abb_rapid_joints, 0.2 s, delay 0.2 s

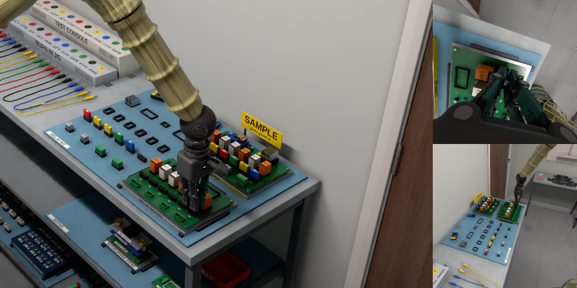R joints 137 28 -27 99 0 -31 55, 613 -657 73, -1 0 -100, -100 6 1, 8. Torso joints 701. Base. Camera -366 -1565 1147, 63 54 -56, 68 -73 6
MoveAbsJ [137.4,28.5,-27.4,99.4,-0.5,-31.4,55.3], vmax, fine, tool0;
g_MoveTo 8.0;
Set_torso [700.7];
Set_base [0.0,0.0,0.0];

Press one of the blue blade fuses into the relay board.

MoveAbsJ [135.3,29.1,-26.4,98.6,-0.2,-30.3,55.3], vmax, fine, tool0;
g_MoveTo 0.1;
